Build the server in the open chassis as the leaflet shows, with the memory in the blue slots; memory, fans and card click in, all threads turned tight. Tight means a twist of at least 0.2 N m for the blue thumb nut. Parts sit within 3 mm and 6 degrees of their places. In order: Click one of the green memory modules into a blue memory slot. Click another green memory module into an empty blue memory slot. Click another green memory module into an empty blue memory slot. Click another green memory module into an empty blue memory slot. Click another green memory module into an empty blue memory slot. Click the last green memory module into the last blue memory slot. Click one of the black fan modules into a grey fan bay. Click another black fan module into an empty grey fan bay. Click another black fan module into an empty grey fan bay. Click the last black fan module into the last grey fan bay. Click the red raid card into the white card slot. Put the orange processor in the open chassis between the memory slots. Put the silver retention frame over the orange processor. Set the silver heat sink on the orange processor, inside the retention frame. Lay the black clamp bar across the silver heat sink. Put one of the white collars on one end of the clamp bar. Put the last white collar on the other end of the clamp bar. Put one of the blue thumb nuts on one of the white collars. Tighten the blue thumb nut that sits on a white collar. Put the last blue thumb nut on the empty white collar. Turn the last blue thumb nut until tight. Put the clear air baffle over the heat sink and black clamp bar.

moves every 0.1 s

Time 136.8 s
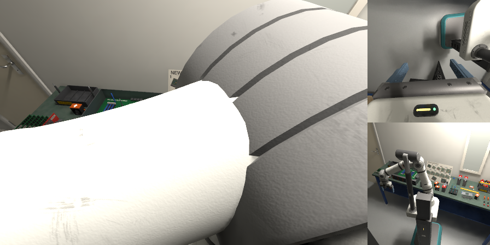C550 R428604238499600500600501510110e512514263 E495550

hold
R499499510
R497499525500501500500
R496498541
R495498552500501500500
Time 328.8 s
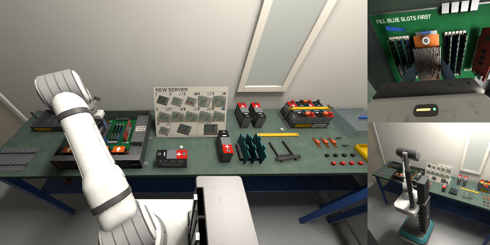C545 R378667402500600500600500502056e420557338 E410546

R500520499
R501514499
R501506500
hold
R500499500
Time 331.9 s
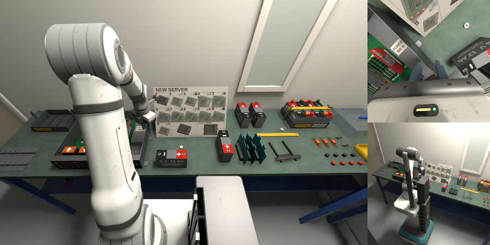C545 R456647382499600500581500441034e461525316 E410546

R544499490500511499500
R526500493
R510500498
R500500500500500500500
hold
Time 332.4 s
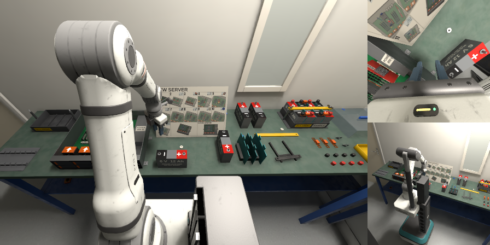C545 R468647380500600500575500434034e466524313 E410546

hold
hold
B497500500
B490500500
B483500501
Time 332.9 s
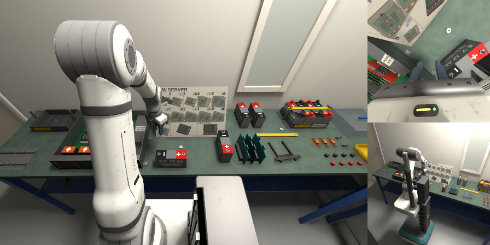C545 R468647380500600500575500434034e467524313 E410546

B476500501
B470500502
B463500503
B458500504
B453500505
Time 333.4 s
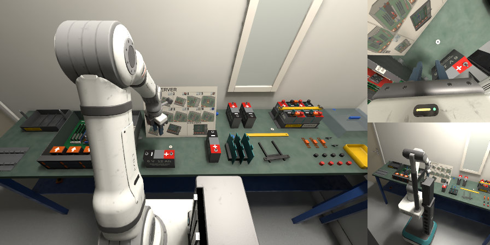C545 R468647380500600500575500434034e466524313 E410546

B450499506
B447499506
B445499505
B445499504
B445499504
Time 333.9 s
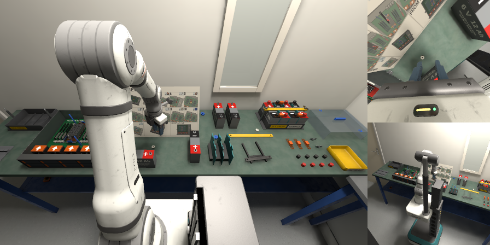C545 R467647380500600500575500434034e466524313 E410546

B447499504
B449499503
B453499502
B457498501
B462498500
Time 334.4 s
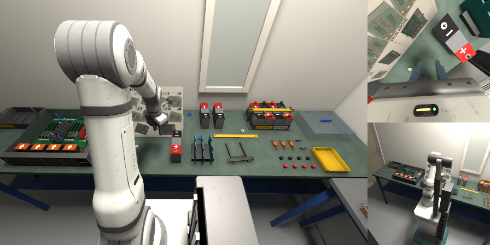C545 R467647380499600500575500434034e466524313 E410546

B468498498
B475498495
B482498495
B489498495
hold
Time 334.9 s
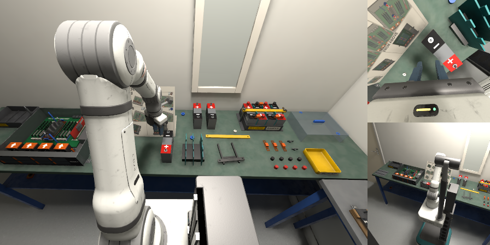C545 R467647380500600500575500434034e466524313 E410546

hold
hold
hold
hold
hold
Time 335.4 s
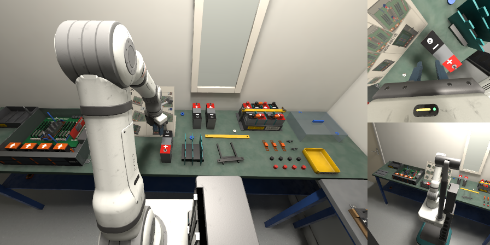C545 R468647380500600500575500434034e466524313 E410546

hold
R514500496500503500500 B500500500
R530500493500507500500
R546500489500511500500
R553499488500512500500
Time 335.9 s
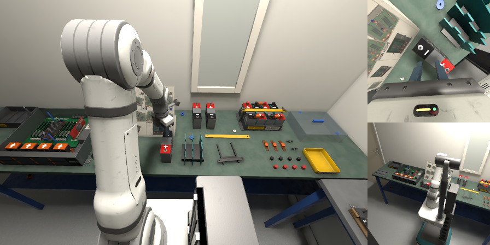C545 R478647377500600500569501427034e470523312 E410546

R556500486500513500500
R557500486500513499500
R557500486500514499500
R557500486500513499500
R558500486499513500500
